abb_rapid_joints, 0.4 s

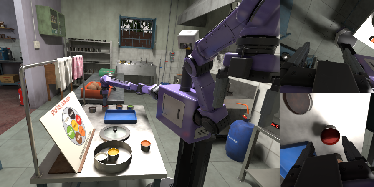R joints 149 104 46 82 -58 -129 48, 366 -662 77, 0 1 -100, -34 -94 0, 78. L joints 155 -14 -77 76 83 -140 -12, 340 479 453, 0 0 -100, 0 -100 0, 94. Torso joints 636. Base. Camera 684 663 573, -43 -86 -28, -90 44 6
T_ROB_R: MoveAbsJ [149.3,103.6,45.9,81.8,-57.5,-128.6,47.8], vmax, fine, tool0;
T_ROB_R: g_MoveTo 78.5;
T_ROB_L: MoveAbsJ [155.2,-13.9,-76.6,76.3,82.7,-139.6,-11.6], vmax, fine, tool0;
T_ROB_L: g_MoveTo 94.0;
Set_torso [636.0];
Set_base [0.0,0.0,0.0];

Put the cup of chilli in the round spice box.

T_ROB_R: MoveAbsJ [149.5,105.0,42.0,80.1,-62.9,-121.5,41.8], vmax, fine, tool0;
